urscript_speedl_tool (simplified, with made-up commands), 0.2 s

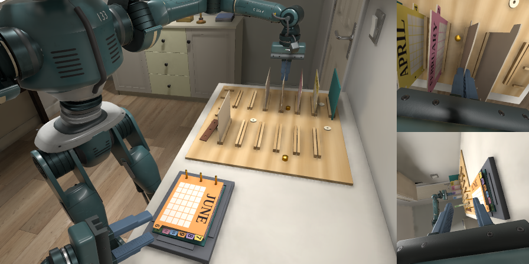R -121 418 310, 76 18 62, -7 98 -20, 40. L 294 407 936, 0 100 -1, -95 0 30, 1. Base. Camera 521, -3 56 83, 100 6 0

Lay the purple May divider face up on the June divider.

right: speedl(in_tool([-0.015, -0.036, 0.020, 0.08, 0.00, -0.19]), a=5)
right: rq_move(162)
left: speedl(in_tool([0.008, 0.002, -0.033, 0.00, 0.00, 0.00]), a=5)
left: rq_move(255)
set_base([0.000, 0.000, 0.00])
